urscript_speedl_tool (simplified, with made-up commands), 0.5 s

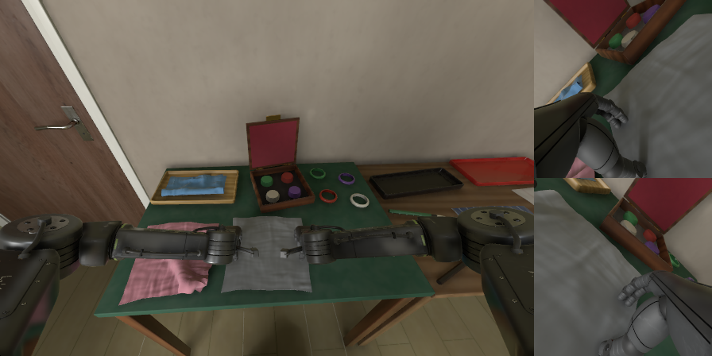R 105 595 347, 0 100 1, -2 -1 100, 55, tips 13 5 104, 20 71 105, 5 73 105, -8 34 55, -18 33 49. L -96 595 346, 0 100 1, 1 1 -100, 54, tips 12 -6 104, 20 -71 106, 5 -72 105, -8 -33 56, -18 -33 50. Base. Head 0 41. Camera 607, 0 66 75, 100 0 0

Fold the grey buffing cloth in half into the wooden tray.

right: speedl(in_tool([0.001, 0.029, 0.004, 0.00, 0.00, 0.00]), a=5)
right: rq_move(161)
right: set_thumb([0.002, 0.018, -0.004])
right: set_index([-0.003, -0.019, -0.004])
right: set_middle([0.000, -0.014, -0.004])
right: set_ring([0.000, 0.000, 0.000])
right: set_little([0.000, 0.000, 0.000])
left: speedl(in_tool([0.001, -0.028, 0.004, 0.00, 0.00, 0.00]), a=5)
left: rq_move(157)
left: set_thumb([0.002, -0.015, -0.004])
left: set_index([-0.001, 0.024, -0.004])
left: set_middle([0.000, 0.009, -0.004])
left: set_ring([0.000, 0.000, -0.002])
left: set_little([0.000, 0.000, -0.002])
set_base([0.000, 0.000, 0.000])
set_head([0.00, 0.00])
